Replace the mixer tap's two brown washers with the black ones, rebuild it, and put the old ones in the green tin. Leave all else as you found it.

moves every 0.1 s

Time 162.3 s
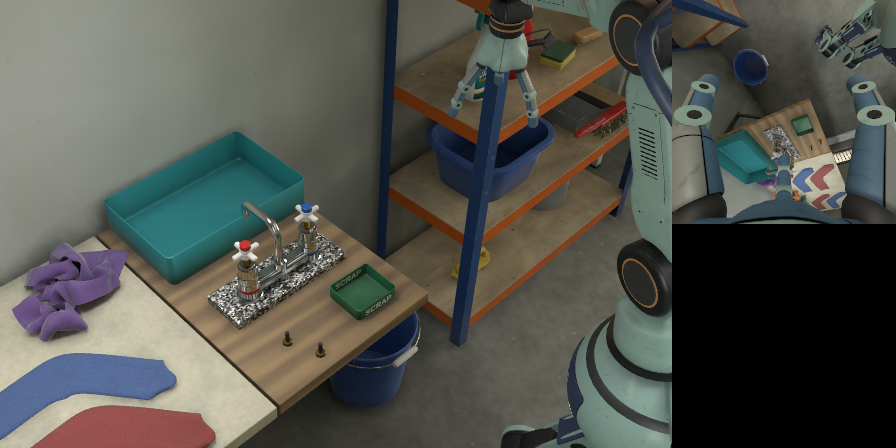C543 R579723573500600501477500403142t500418647i571541647m429541647e611641493

hold
B505500500
B518499500
B534498500
B543497500
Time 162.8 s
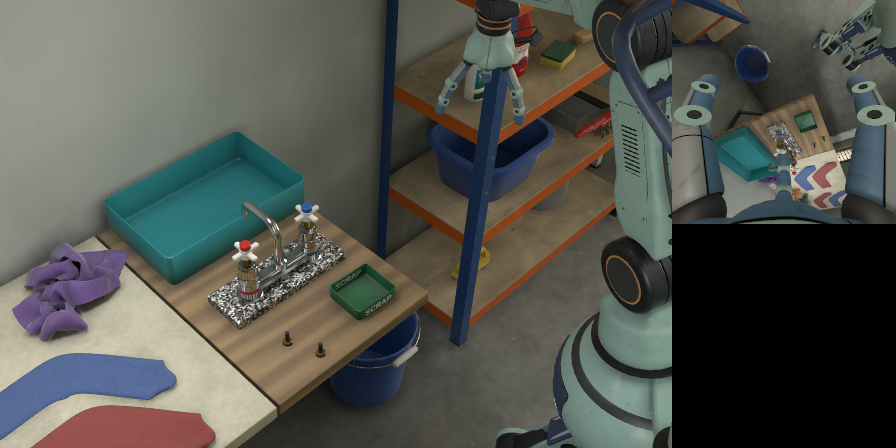C543 R570723575499600501476501403142t500418647i571541647m429541647e604641495

B543497500
B533498500
B516499500
hold
hold
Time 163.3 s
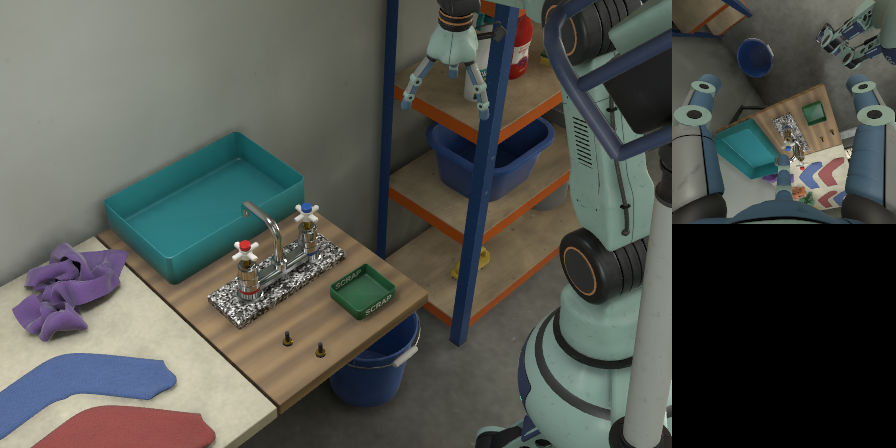C543 R558723579500600500477500403142t500418647i571541647m429541647e590641499

hold
hold
hold
hold
hold
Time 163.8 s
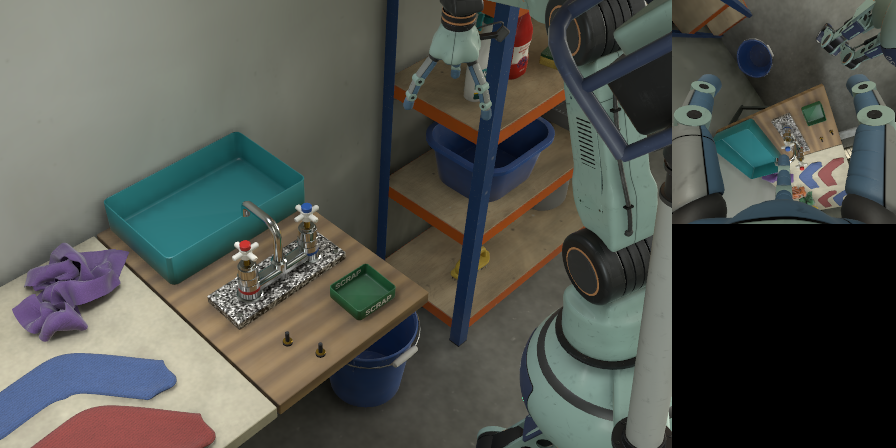C543 R559723579500600501476500403142t500418647i571541647m429541647e591641499

R496498498500509500500t500509500i492495500m508495500
R489496496500520500500t500512500i490494500m510494500
R481497494500535500500t500511500i491495500m509495500
R476501491500547500500t500508499i491495499m509495499
R472504490500554500500t500506500i491495500m509495500
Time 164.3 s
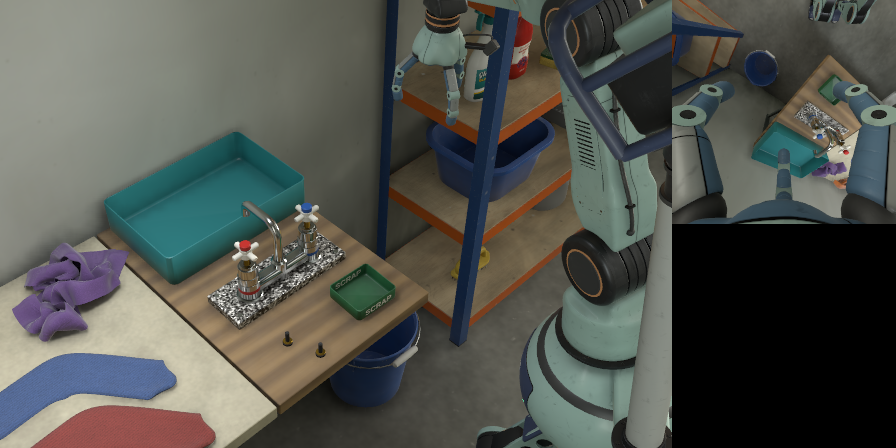C543 R550723576500600501426501432116t500433647i557533647m443533647e589641499

R470505490500558500500t500505500i491495500m509495500
R470506490500558500500t500506500i490494500m510494500
R471508489500559500500t500507500i490494500m510494500
R471509489500559500500t500508500i490494500m510494500
R470509489500559500500t500508500i490494500m510494500
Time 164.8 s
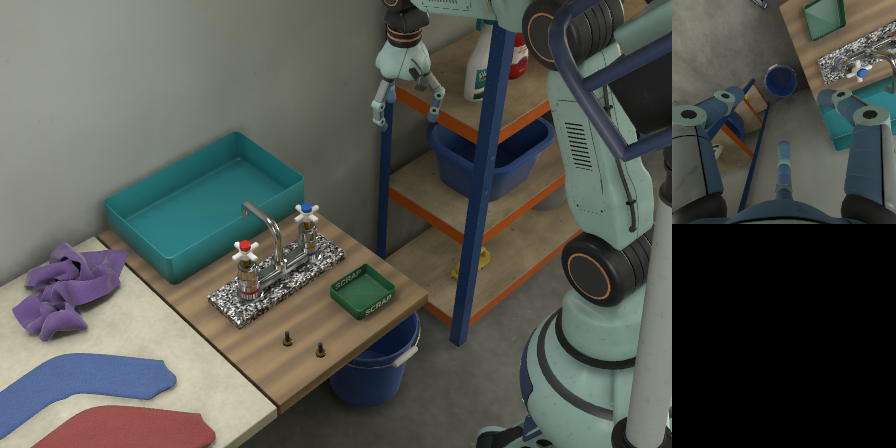C543 R534727570501600500406501534086t500444647i542524647m458524647e584643501

R470510489500558500500t500508500i490494500m510494500
R470510490500558501500t500508500i489494500m511494500
R471511490500559501500t500509500i489494500m511494500
R471511489500559500500t500512500i489494500m511494500
R470513489500559500500t500512500i495497500m505497500
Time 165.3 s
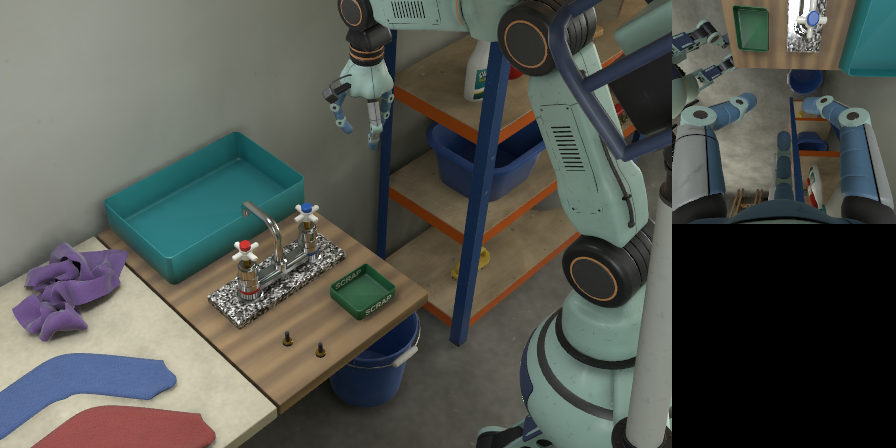C543 R517732564501600499486501599052t500459647i527515647m473515647e576647504

R470514489501559500500t500512500i495497500m505497500
R471515490501558500500t500512500
R471516490500558501500t500505498i492495497m508495497
R470518489500559501500t500518493i476486487m524486487
R471521489500558500500t500506499i493496498m507496498
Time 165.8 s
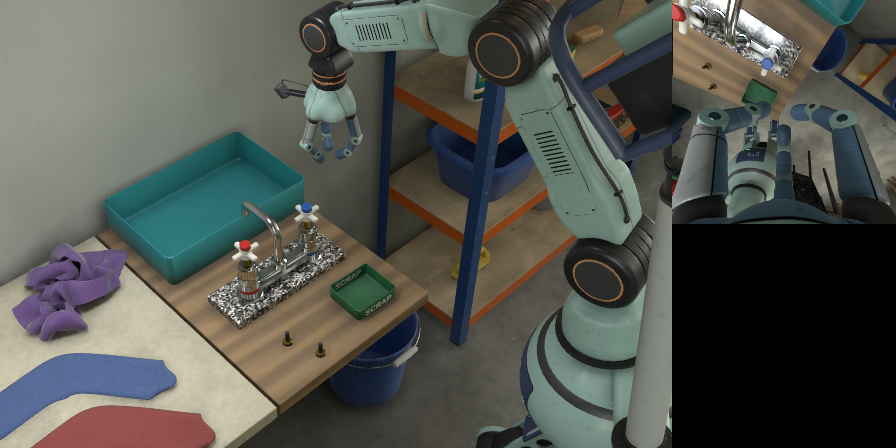C543 R503740559500600499575500566024t500475644i515509643m485508643e567652506

R472524490501555500500t500515495i485492492m515492492
R475526491501549500500t500494504i514508507m486508507
R483526493500534501500m487508506
R491521497500518501500i514508506m486508506
R497512499500508501500
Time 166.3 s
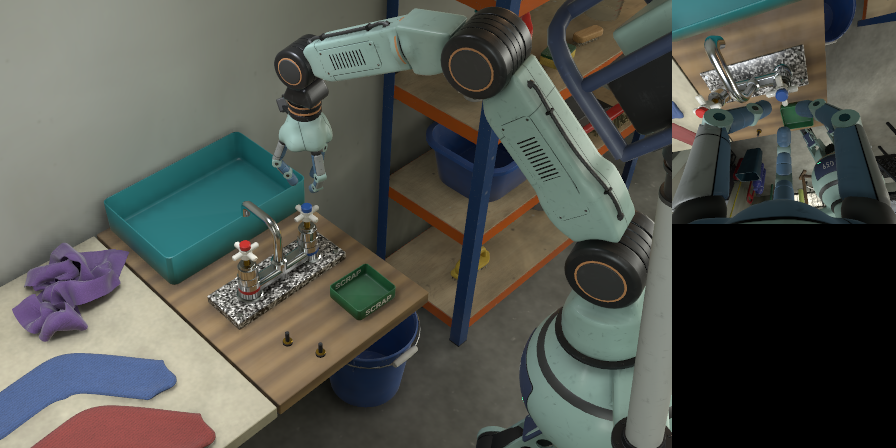C543 R491754555500600499600500497033t500475647i521512647m479512647e558659509

hold
R500500500500500500500
hold
hold
R500509499
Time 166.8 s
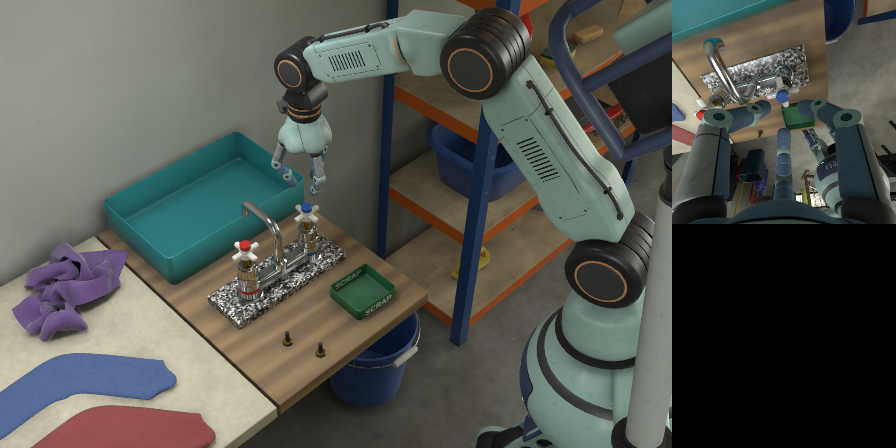C543 R491755555499600500600501496035t500474647i522513647m478513647e558659509

R499519498
R498528498
R499532499
R500527499
R500516500
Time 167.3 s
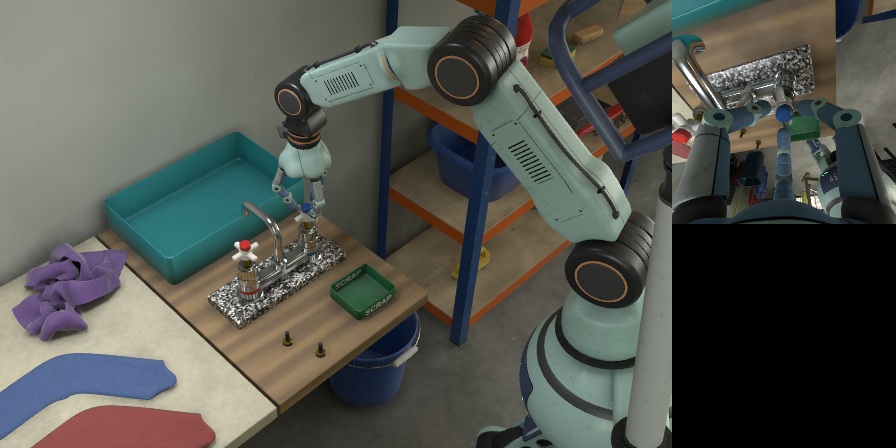C543 R491768555500600499600500496035t500474647i522513647m478513647e554663511

R500506500
hold
R500500500
hold
Rt500506500i495497500m505497500
hold
Rt500506500i495497500m505497500
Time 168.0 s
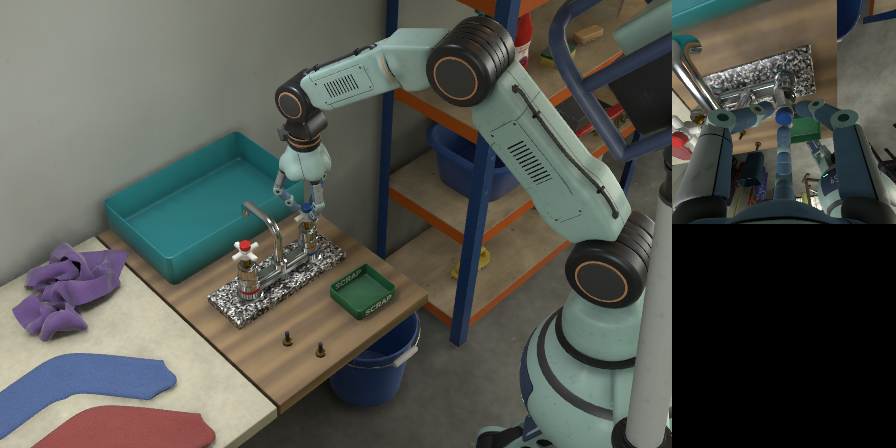C543 R491770555500600499600500496028t500479647i519511647m481511647e553664511

Rt500506500i495497500m505497500
Rt500506500i495497500m505497500
Rt500506500i495497500m505497500
Rt500500499i499499499m505497499
Rt500517491i480488487m520489487
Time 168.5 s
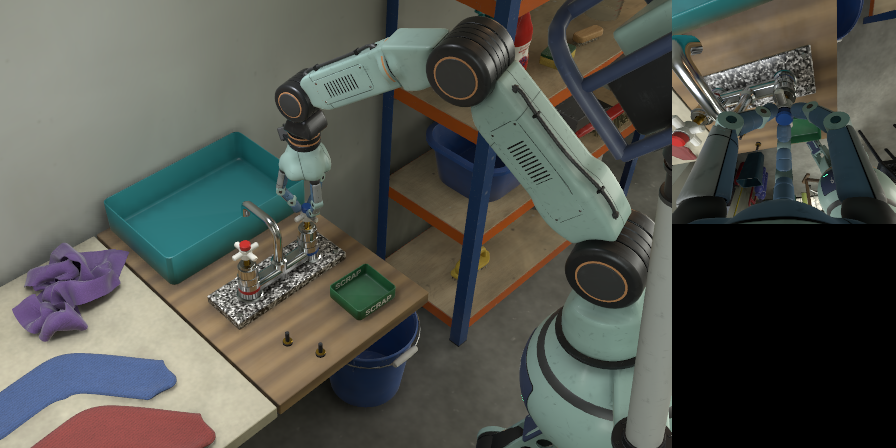C543 R491770554500600499600500496017t500483647i515509647m486508647e553664511

Rt500532478i464479468m535480468
Rt500541467i456475450m543475450
Rt500539468i456475451m542475452
R501496501t500538469i457474452m541475453
R501492501
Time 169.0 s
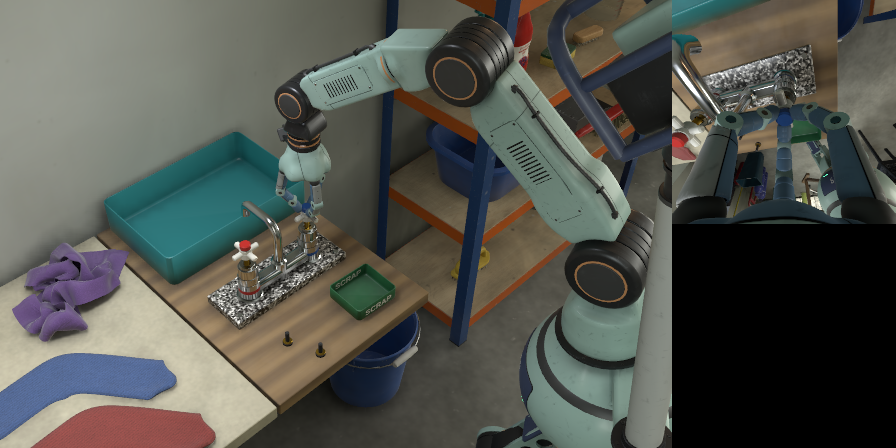C543 R491770555500600499600500497013t500486646i513509646m488507646e553664511

R501489500
R500490500
R499489500
R500488500
R500492500
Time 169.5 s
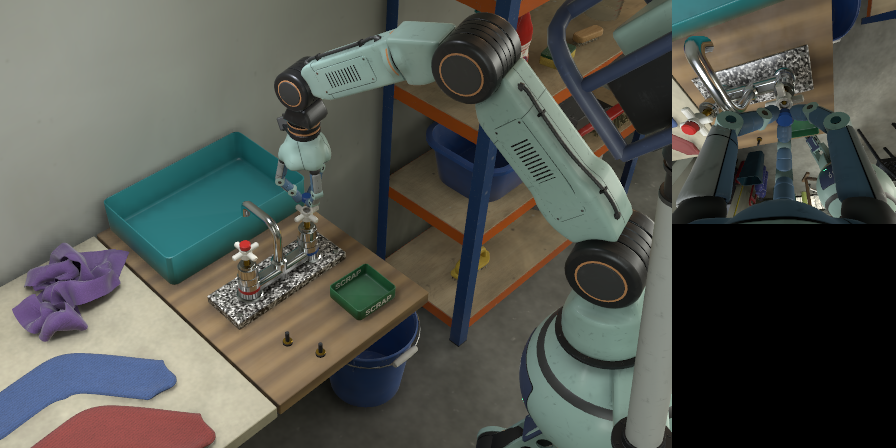C543 R491763555499600500600501496013t500486645i513509646m488507646e555662510

hold
hold
hold
R509496499t500536473i459474456m540476457
R519494499t500532478i463476465m536478466
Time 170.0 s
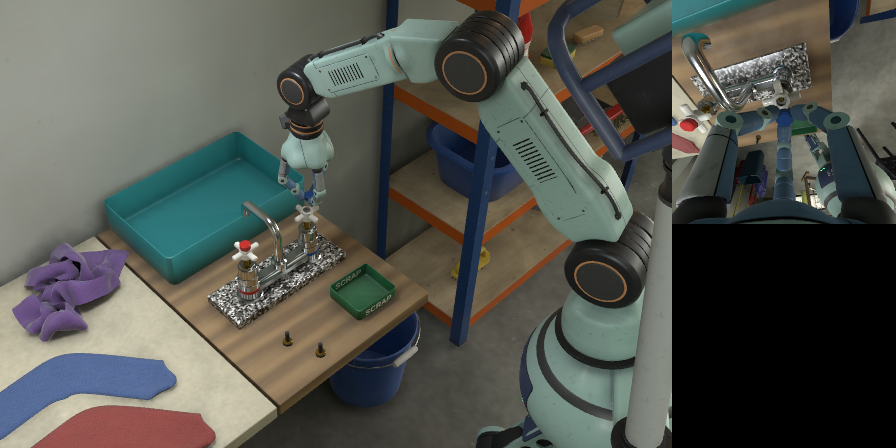C543 R493762554499600500600500496013t500486646i513509646m488507646e556661510

R533500499t500527483i468479473m531481474
R544510499t500521488i474482480m525485481
R547521498t500516492i481486487m519489488
R544530498t500513494i485488491m514491491
R537538498t500511495i487490492m512493493
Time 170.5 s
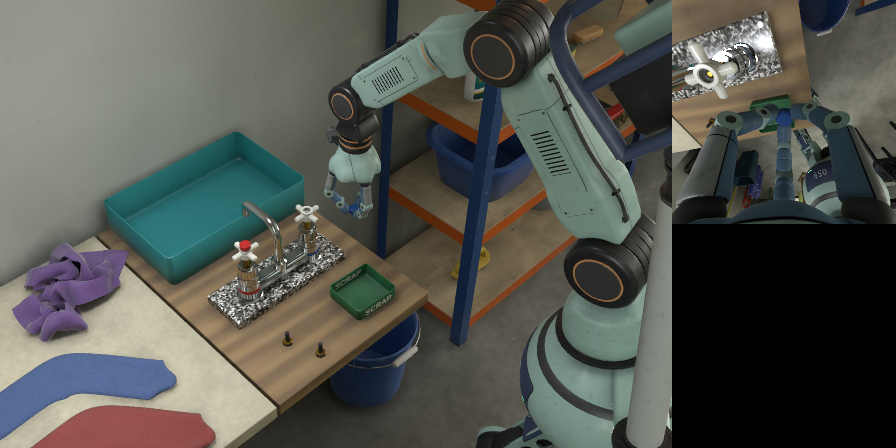C543 R516772553499600500600501496015t500485647i514508646m488507646e565654508

R531544499t500510495i488491493m511493494
R524549499t500510496i489492494m510494495
R517551499t500509496i490492494m509495495
R510549499i490493495m508495496
R505544500i491493495
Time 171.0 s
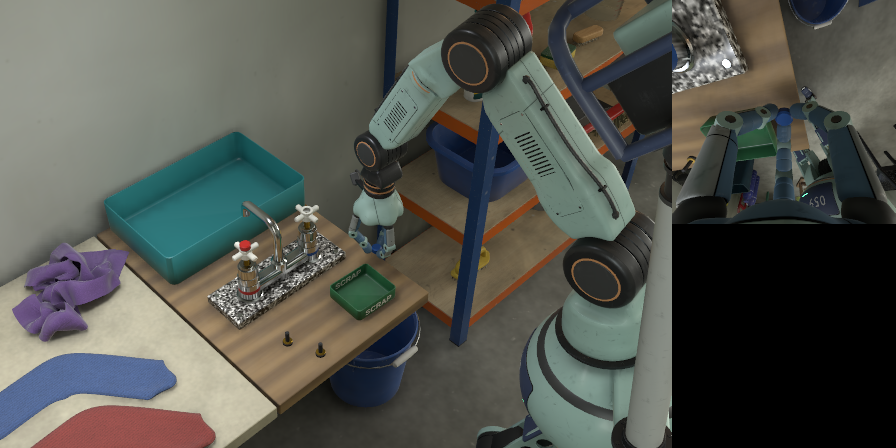C543 R525798553500600499600500497016t500484647i515508646m487507646e559662516

R502531500t500509496
R500518500m507495496
R500508500
R500502500
Rt500508497i492493496
hold
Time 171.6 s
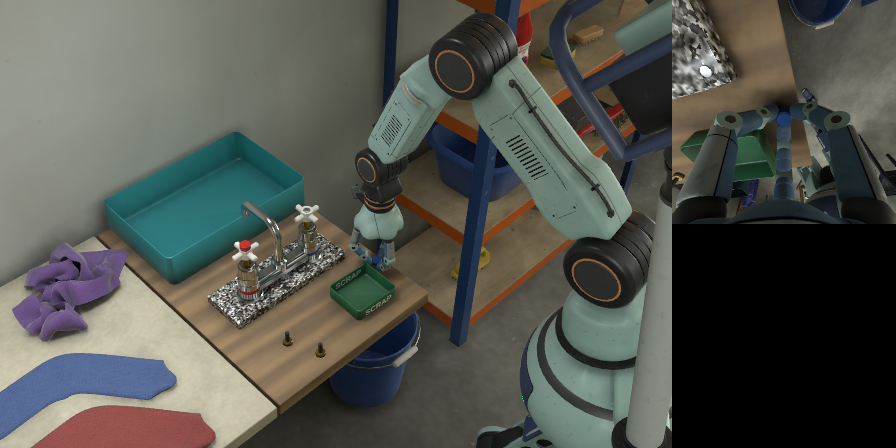C543 R526805553499600500600501496016t500484647i515508646m487507646e556667520

Rt500506498i494495497m505497498
R500501500t500502499i498498499m502499499
R500500500t500499500i501501500m499501500
Rt500497500i503501500m497502500
R500498500t500495500i504502500m496502500
R500490500t500483499i515508500m486508500
R500480500t500483499i514509500m485509500
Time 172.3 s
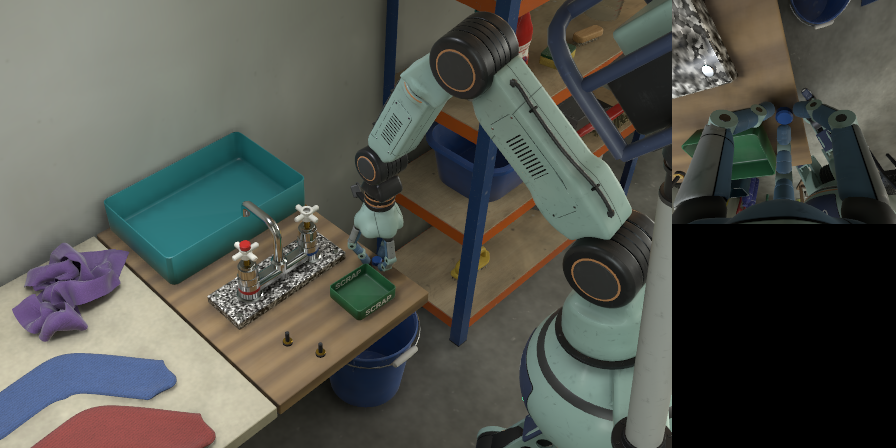C543 R526803553500600500600500496031t500476647i521511647m481511646e556666519

R498465500
R495453500t500496500
R488448500
R482450501
R473453501
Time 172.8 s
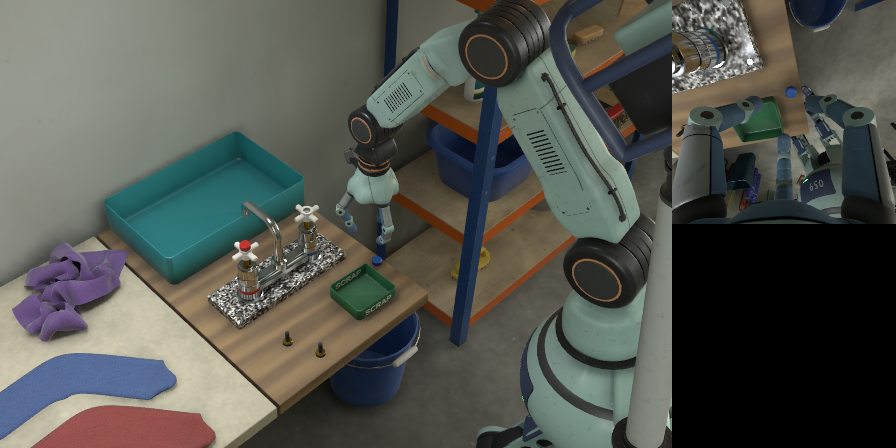C543 R521780553499600500600501496056t500464647i531518647m469518646e565655510

R466458501
R459467502
R454476502
R456490502
R462502502
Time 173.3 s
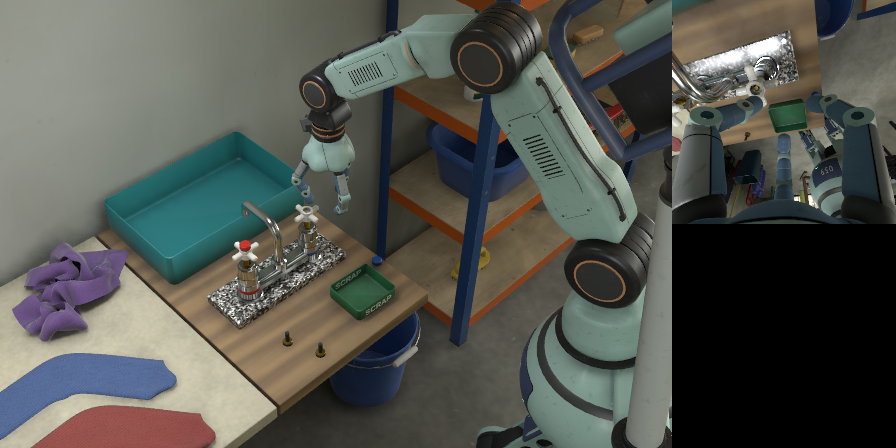C543 R499764554500600500600500496056t500464647i531518647m469518646e560658509

R477515501
R492523500
R499521500
R500515500
R500509500
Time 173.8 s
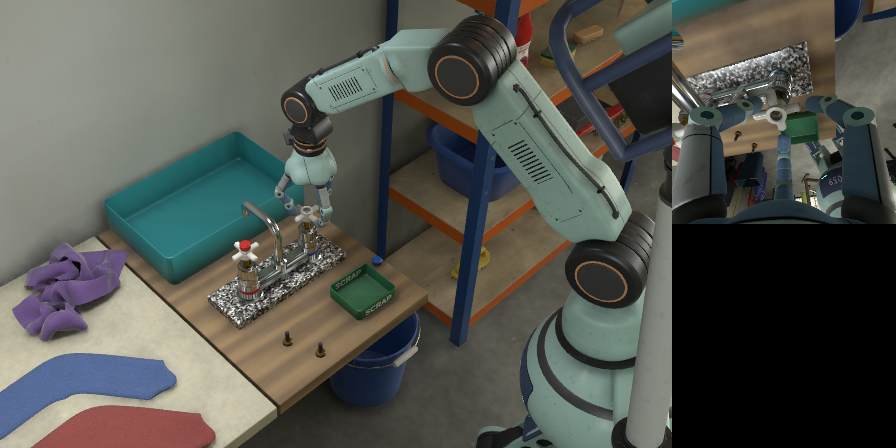C543 R493773555500600499600500496056t500464647i531518647m469518646e554664512

hold
hold
hold
Rt500505500i496497500m504498500
hold
Rt500505500i496497500m504498500
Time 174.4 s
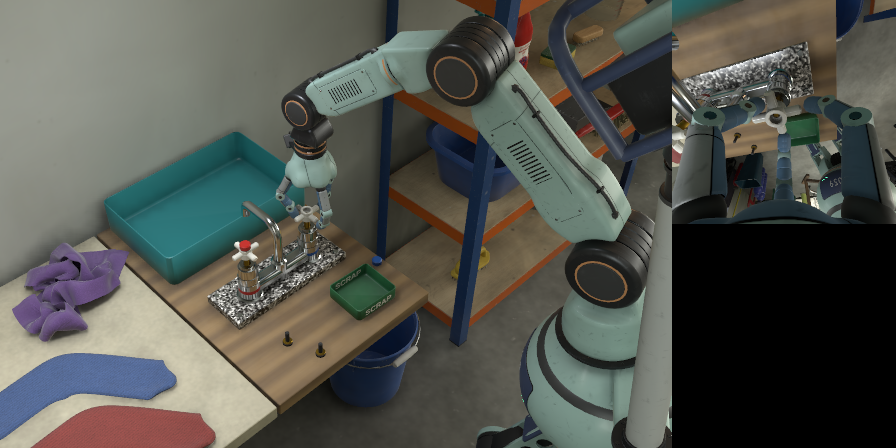C543 R493774554500600499600500496049t500468647i529516647m472517646e553664512

Rt500505500i496498500m504497500
Rt500505500i496498500
Rt500505500i495498500m504498500
Rt500502499i497498499m502499499
Rt500505498i493495497m507496497
